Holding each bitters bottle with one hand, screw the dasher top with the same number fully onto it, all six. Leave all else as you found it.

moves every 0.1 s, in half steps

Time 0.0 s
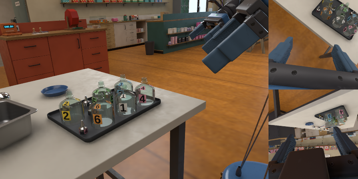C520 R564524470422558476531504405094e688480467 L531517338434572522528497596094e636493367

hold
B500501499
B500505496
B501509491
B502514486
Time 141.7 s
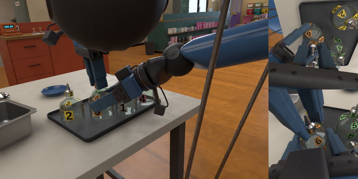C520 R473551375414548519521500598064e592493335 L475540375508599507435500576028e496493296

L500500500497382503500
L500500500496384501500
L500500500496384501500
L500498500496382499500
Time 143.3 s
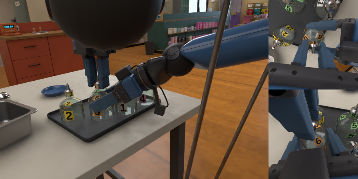C520 R473551375414548519521500598064e592493335 L475540374500600500591500459028e495493298

L502500499500434500500
L500500500500478500500
hold
hold
hold
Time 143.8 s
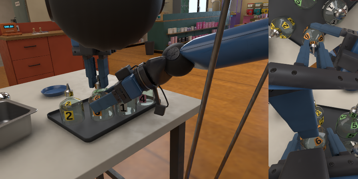C520 R474551375415548519521500598064e592493335 L475540374500600500597500478021e495493298

L500500500500508500500
L500500500500550500500
L500500500500594500500
L500500500500612500500
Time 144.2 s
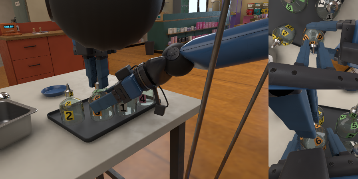C520 R473551375415548519521500598064e592493335 L475540374500600500583500444021e495493298

L500500500500616500500
L500500500500618500500
L500500500500616500500
L500500500500616500500
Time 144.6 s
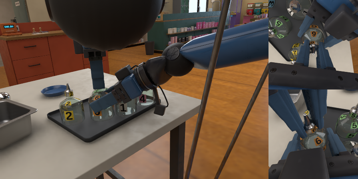C520 R473551375415549519521500598064e592493335 L475540375500600500508500400021e495493298

L500500500500618500500
L502500499500618500500
L502500499500616500500
L500500500498616501500
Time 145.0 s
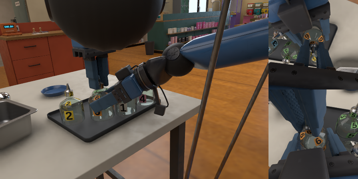C520 R474551375415548519521500598064e592493335 L475540374500600500427500432021e495493298

L500500500498616501500
L500500500500618500500
L500500500500618500500
L500500500498616501500
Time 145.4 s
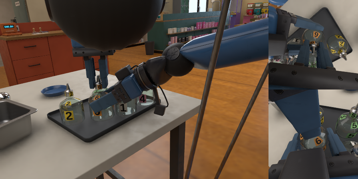C520 R473551375414548519521500598064e592493335 L475540375500600500401500514021e495493298

L502500499498616501500
L502500499500618500500
L500500500500618500500
L500500500500616500500
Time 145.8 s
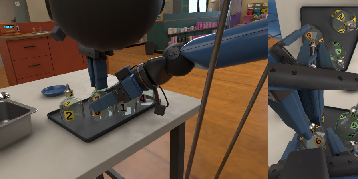C520 R474551375415548519521500598064e592493335 L475540375500600500450500586021e495493298

L500500500500608500500
L500500500500568500500
hold
hold
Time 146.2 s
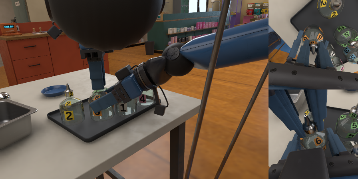C520 R473551375415548519521500598064e592493335 L475540375500600500499500600021e495493298

hold
L502500499500500500510
L502500499500500500507
hold
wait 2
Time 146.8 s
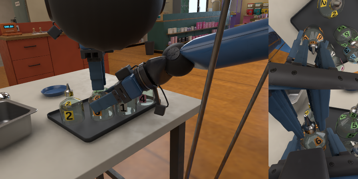C520 R474551375414548519521500598064e592493335 L476540374500600500499500600031e495493298

hold
L500498500500474500500
L500498500500428500500
L500500500500396500500
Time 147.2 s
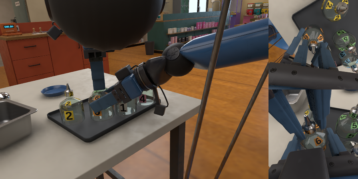C520 R473551375414548519521500598064e592493335 L476540375500600500474500596028e495493298

L500500500500386500500
L500500500500384500500
L500498500500382500500
L500498500500384500500
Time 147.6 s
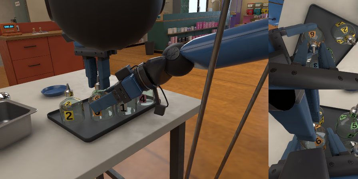C520 R473551375414548519521500598064e592493335 L475540375500600500409500540028e495493298

L500500500500384500500
L499500498500384500500
L499500498500386500500
L500500500500384500500
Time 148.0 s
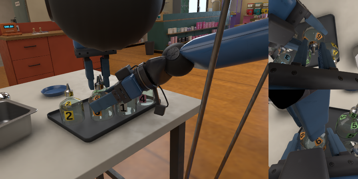C520 R473551375414548519521500598064e592493335 L475540374500600500411500455028e495493298

L500500500500384500500
L500498500500384500500
L500498500500384500500
L500500500500384500500
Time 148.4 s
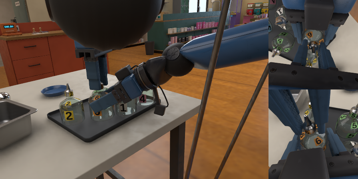C520 R473551375414548519521500598064e592493335 L475540375500600499479499402028e495493298

L501500497500384500500
L501500497500384500500
L500500500500384500500
L500500500501384502500
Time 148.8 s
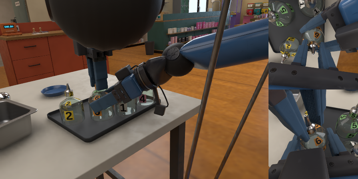C520 R473551375414548519521500598064e592493335 L475540374500600499563499422028e495493298

L500498500501384502500
L502498499500412500472
L500500500500458500500
L500500500
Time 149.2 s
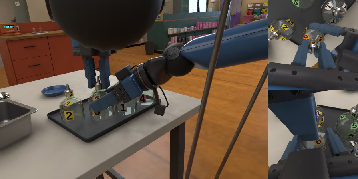C520 R473551375414548519521500598064e592493335 L475540374500600499597500474028e495493298

hold
hold
hold
L500500500500528500500
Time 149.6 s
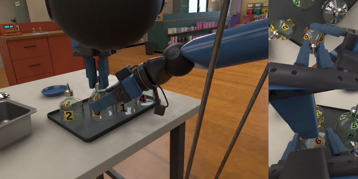C520 R473551375414548519521500598064e592493335 L475540375500600499597500474021e495493298

L500500500500574500500
L500500500500606500500
L499500498500616500500
L500500500499616498500
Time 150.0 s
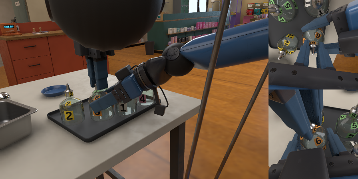C520 R473551375415548519521500598064e592493335 L475540375500600500556500417021e495493298

L500500500499616498500
L500498500500618500500
L500498500500618500500
L500500500500616500500
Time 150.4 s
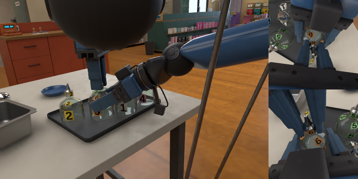C520 R473551375415548519521500598064e592493335 L475540375500600500471500404021e495493298

L500500500500616500500
L500500500498618501500
L500500500498618501500
L500500500500616500500
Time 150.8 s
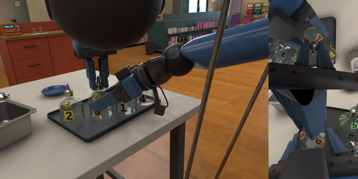C520 R473551375414548519521501598064e592493335 L475541374500600500407500463021e495493298

L500500500500616500500
L500500500500616500500
L502500499500618500500
L502500499500618500500
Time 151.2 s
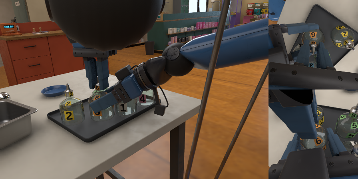C520 R474551375415549519521500598064e592493335 L475541374500600500413500550021e495493298

L500498500500616500500
L500498500500616500500
L500500500500618500500
L502500499500618500500
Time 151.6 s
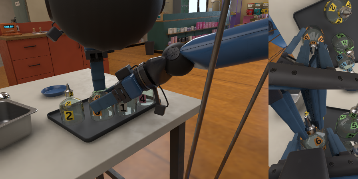C520 R474551375415548519521500598064e592493335 L475541375500600500484500599021e495493298

L502500499500618500500
L501500497500590500500
L499498498500544500500
L500498500
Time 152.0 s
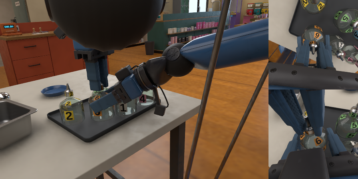C520 R474551375415548519521500598064e592493335 L475541374500600500546500589021e495493298

hold
hold
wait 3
L501498497
hold
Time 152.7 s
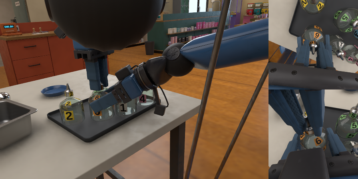C520 R474551375414548519521500598064e592493335 L475541374500600500546500589021e495493297

hold
hold
R498500501500500500510
R498500501500500500508
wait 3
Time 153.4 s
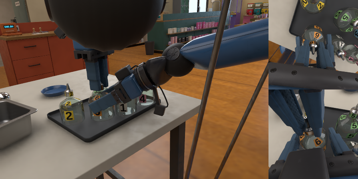C520 R473551375414548519521500598072e592493335 L476541374500600500546500589021e495493297

hold
R508496498 L500504500
R518490496 L498514501
R527486493 L500518500
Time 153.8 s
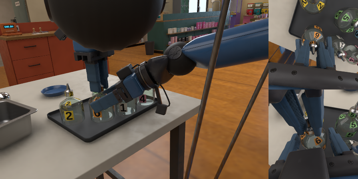C520 R475550375414548519521500598072e594493334 L475542374500600500546500589021e495493297

R531482492 L500518500
R523484495 L500516500
R510494499 L499514498
L499510498500500500511
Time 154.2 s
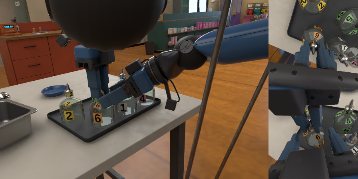C520 R480547374414548519521500598072e599493332 L475546374500600500546500589021e495493297

R500500500
hold
hold
hold
hold
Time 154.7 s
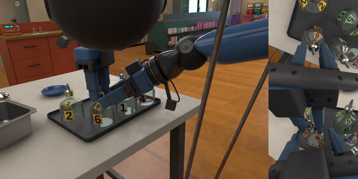C520 R480547374414548519521500598072e599493332 L475547374500600500546500589032e495493297

R513492496 L500482500
R537478492 L500456500
R553470489 L494434502511488503500
R559468487 L488424502529468505500
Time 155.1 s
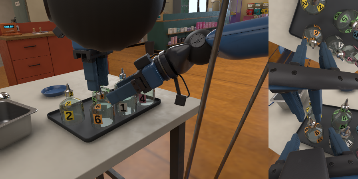C520 R487543372415548519521500598072e606492328 L475538375499600504543497590032e495493296

R553468487 L474432498539456504500
R544472488 L457446497540456502500
R529482493 L449460498536462501500
R510494499 L453474498531468498500
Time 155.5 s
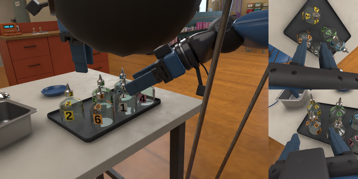C520 R497538370414548519521500598072e616490323 L467526374492595531514470595032e500492285

R501500502 L466484500522478497500
hold
L498498501
L502500499501500502500
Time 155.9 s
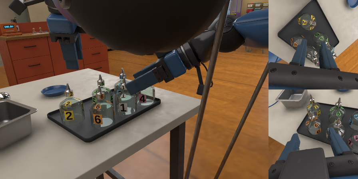C520 R497538370414548519521500598072e616490323 L462524374490592539504461592032e503491282

hold
hold
hold
hold
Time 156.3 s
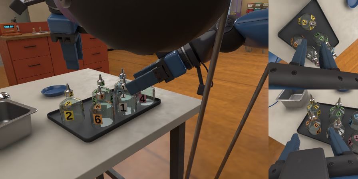C520 R497538370414548519521500598072e616490323 L462524374490591539504461592032e503491282

hold
hold
L500498500
hold
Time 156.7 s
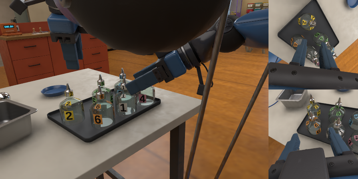C520 R497538370414548519521500598072e616490323 L462524374490591539504461592032e503491282

hold
hold
hold
hold
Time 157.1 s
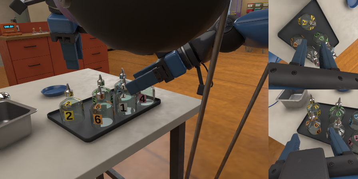C520 R497538370414548519521500598072e616490323 L462524374490591539504461592032e503491282

done
